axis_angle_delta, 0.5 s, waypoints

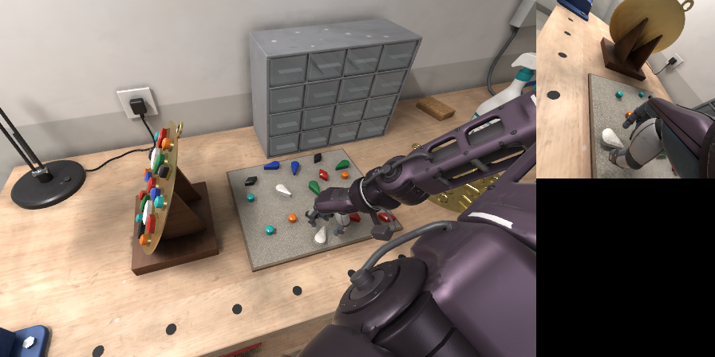R 256 -360 931, 0 0 -100, 94 35 0, 23, tips 13 14 104, 13 64 105, 5 36 62, -9 34 56, -18 33 50. Base. Head -43 46. Camera 108 -58 1407, 51 -47 -72, -68 -73 0

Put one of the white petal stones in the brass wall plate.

position: 0.1 1.1 -0.5; rotation: 0.04 0.02 1.00 2.9; thumb: 0.0 0.0 0.0; index: 0.0 0.0 0.0; middle: 0.0 0.1 -0.1; ring: 0.0 0.0 0.0; little: 0.0 0.0 0.0
base: 0.0 0.0 0.0
head: 0.1 0.0
